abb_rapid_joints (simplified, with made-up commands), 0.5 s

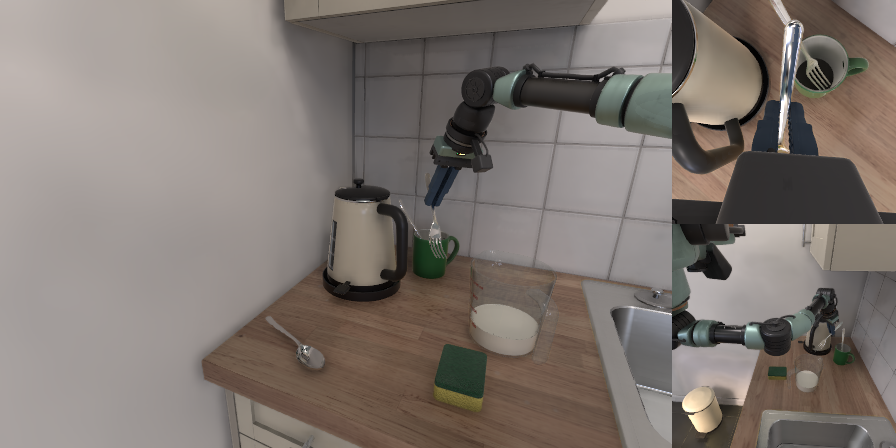R joints 22 89 -83 72 79 -69 31, 660 187 1117, 38 27 -88, 36 -92 -13, 8. Torso joints 683. Camera -101 208 1318, 92 23 -32, 24 -97 -1
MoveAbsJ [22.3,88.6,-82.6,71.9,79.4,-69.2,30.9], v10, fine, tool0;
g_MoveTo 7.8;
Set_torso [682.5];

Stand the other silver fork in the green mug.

MoveAbsJ [14.8,84.6,-76.0,51.8,77.2,-51.5,1.7], v300, fine, tool0;
g_MoveTo 0.0;
